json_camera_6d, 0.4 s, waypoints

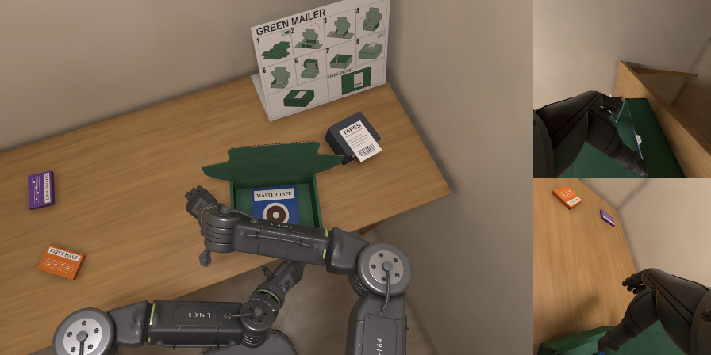R -144 83 832, 14 14 98, -82 -54 20, 81, tips 13 -10 103, 18 89 104, 3 89 105, -10 90 102, -23 88 86. L 40 205 833, -17 -32 93, -93 35 -5, 81, tips 13 11 103, 18 -89 104, 3 -90 105, -11 -90 102, -23 -87 86. Base. Camera 1788, 0 -34 -94
{"right": {"position": [-0.144, 0.083, 0.832], "rotation": [-0.554, 0.832, -0.040, -0.820, -0.537, 0.196], "gripper": 0.081, "thumb": [0.013, -0.010, 0.103], "index": [0.018, 0.089, 0.104], "middle": [0.003, 0.089, 0.105], "ring": [-0.010, 0.090, 0.102], "little": [-0.023, 0.088, 0.086]}, "left": {"position": [0.040, 0.205, 0.833], "rotation": [0.310, 0.879, 0.363, -0.935, 0.352, -0.054], "gripper": 0.081, "thumb": [0.013, 0.011, 0.103], "index": [0.018, -0.089, 0.104], "middle": [0.003, -0.090, 0.105], "ring": [-0.011, -0.090, 0.102], "little": [-0.023, -0.087, 0.086]}, "base": [0.000, 0.000, 0.000]}

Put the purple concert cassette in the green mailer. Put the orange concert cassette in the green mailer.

{"right": {"position": [-0.145, 0.082, 0.834], "rotation": [-0.554, 0.832, -0.040, -0.820, -0.537, 0.198], "gripper": 0.081, "thumb": [0.013, -0.010, 0.103], "index": [0.018, 0.089, 0.104], "middle": [0.003, 0.089, 0.105], "ring": [-0.010, 0.090, 0.102], "little": [-0.023, 0.088, 0.086]}, "left": {"position": [0.038, 0.204, 0.835], "rotation": [0.311, 0.879, 0.361, -0.934, 0.352, -0.053], "gripper": 0.081, "thumb": [0.013, 0.011, 0.104], "index": [0.018, -0.089, 0.105], "middle": [0.003, -0.090, 0.105], "ring": [-0.011, -0.090, 0.102], "little": [-0.023, -0.088, 0.086]}, "base": [0.034, -0.002, 0.160]}
